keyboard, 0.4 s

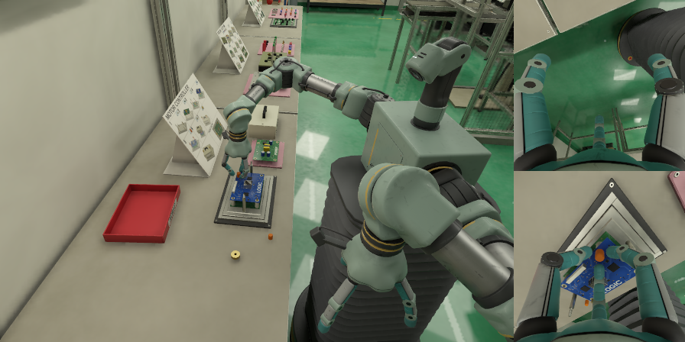R -57 743 960, 0 100 0, 100 0 9, 26, tips 0 -21 147, 18 10 146, -19 10 146. L 183 512 311, 0 100 0, -7 0 100, 142, tips 0 82 147, 71 -41 147, -71 -41 147. Base. Camera 823, 1 61 79, 100 -1 0

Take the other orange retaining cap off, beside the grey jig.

R> x7 thumb 0 5 0 index -4 -2 0 middle 4 -2 0
